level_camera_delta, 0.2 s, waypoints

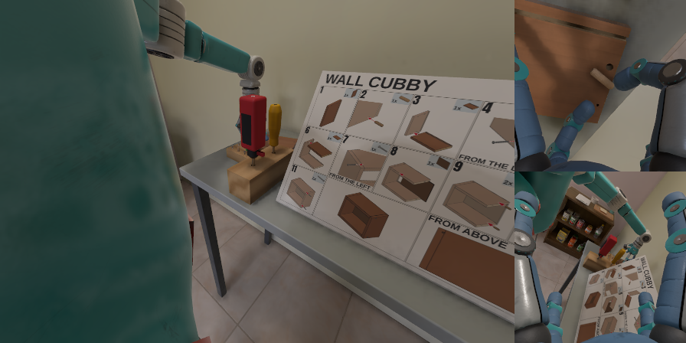R 276 -116 -36, -81 7 59, 58 24 78, 126, tips 0 -73 123, 72 0 123, 0 72 123, -72 0 123. L -22 251 666, 0 100 1, -81 0 -58, 28, tips 0 25 111, 93 0 112, 0 -17 111, -93 0 112. Base. Head 60 33. Camera 296, 0 54 84, 100 0 0

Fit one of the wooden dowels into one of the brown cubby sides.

R500499500 L501500499500500500493t500493500i503500497m500501500r497500497 E499500
